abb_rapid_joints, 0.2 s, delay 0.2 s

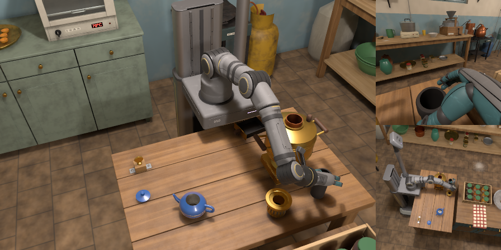R joints -8 69 -13 53 72 75 -59, 570 189 911, -50 49 -71, 70 71 0, 73, tips 12 -3 105, 17 83 105, 3 82 105. Torso joints 586. Base. Camera 1132 -464 1867, -70 22 -68, 33 94 -4
MoveAbsJ [-7.8,69.4,-12.9,53.1,72.4,75.1,-59.0], vmax, fine, tool0;
g_MoveTo 73.4;
Set_thumb [12.3,-3.5,104.6];
Set_index [17.4,82.9,105.3];
Set_middle [3.3,82.2,105.4];
Set_torso [585.9];
Set_base [0.0,0.0,0.0];

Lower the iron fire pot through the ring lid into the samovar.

MoveAbsJ [-7.8,69.3,-12.9,53.2,72.4,75.2,-59.0], vmax, fine, tool0;
g_MoveTo 56.7;
Set_thumb [12.4,6.7,104.6];
Set_index [17.4,72.5,105.3];
Set_middle [3.3,72.0,105.4];
